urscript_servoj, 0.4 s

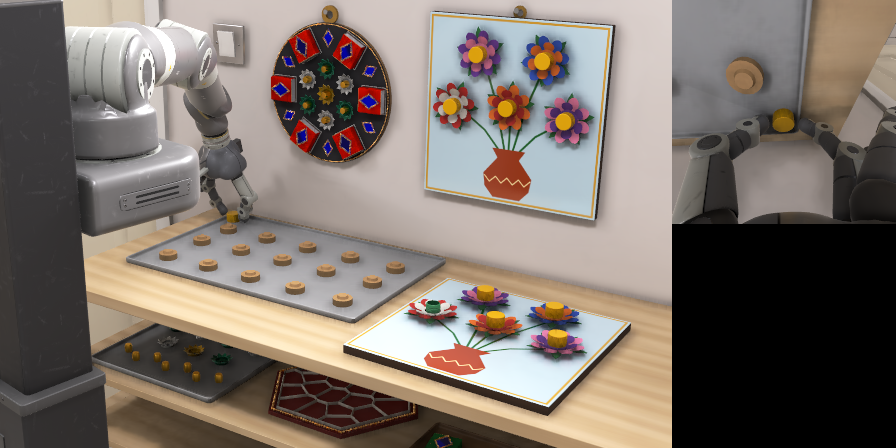R joints -36 90 17 30 -45 54 -59, 711 508 832, 28 9 -95, -12 99 6, 40, tips 0 -33 176, 30 125 157, 0 30 178, -30 122 159. Torso joints 903. Base. Camera -680 -1134 1527, 69 65 -32, 69 -72 1
servoj([-0.6229, 1.5687, 0.2965, 0.5271, -0.7857, 0.9481, -1.0224])
rq_move(189)
set_thumb([0.000, -0.033, 0.176])
set_index([0.030, 0.125, 0.157])
set_middle([0.000, 0.030, 0.178])
set_ring([-0.030, 0.122, 0.159])
set_torso([0.903])
set_base([0.000, 0.000, 0.0000])

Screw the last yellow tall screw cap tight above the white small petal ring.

servoj([-0.6225, 1.5663, 0.2962, 0.5306, -0.7858, 0.9453, -1.0202])
rq_move(205)
set_thumb([0.000, -0.028, 0.176])
set_middle([0.000, 0.026, 0.178])
set_ring([-0.030, 0.126, 0.156])
set_base([0.000, 0.000, 0.0002])
